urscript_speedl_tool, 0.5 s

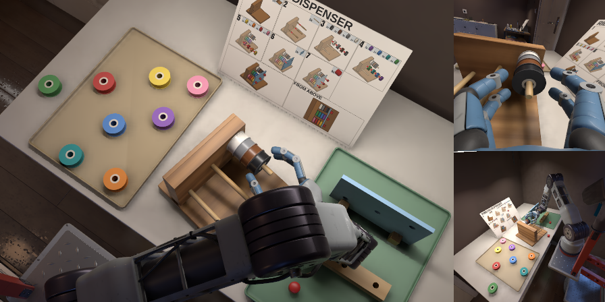R 79 999 359, -68 14 72, 70 -18 69, 64, tips 18 -40 146, 18 40 147, -18 40 147, -18 -40 146. Base. Camera 1124, -1 93 37, 100 1 0

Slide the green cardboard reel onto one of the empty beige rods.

speedl(in_tool([0.085, 0.005, -0.046, 0.10, -0.20, -0.10]), a=5)
rq_move(124)
set_thumb([0.000, 0.000, 0.000])
set_index([0.000, 0.000, 0.000])
set_middle([0.000, 0.000, 0.000])
set_ring([0.000, 0.000, 0.000])
set_base([0.000, 0.000, 0.000])
